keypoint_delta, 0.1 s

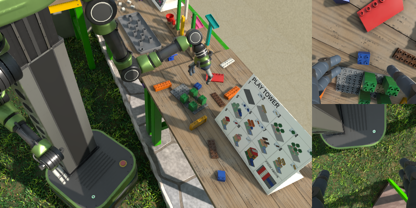R -485 1298 606, 0 100 0, 80 0 -60, 126, tips 0 -75 146, 12 74 147, -12 74 147. L 230 1105 1050, 0 100 0, 72 0 -69, 86, tips 0 52 145, 12 -51 146, -12 -51 146. Base. Camera 1942, 0 79 62, 100 0 0

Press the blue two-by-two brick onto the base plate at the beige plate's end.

R500500500500500500500500500i500500500m500500500 L499515500492499508509499492t500491500i500509500m500509500 B500500500
